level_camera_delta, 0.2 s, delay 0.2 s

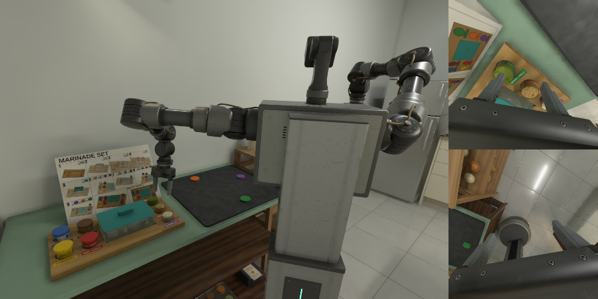R 684 223 1175, 0 100 0, 98 0 -22, 110. L -292 531 989, -7 98 -18, 93 0 -38, 71. Base. Camera 1402, 1 30 95, 100 -3 0

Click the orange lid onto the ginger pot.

R500500500 L545512602507498497500 B500500500
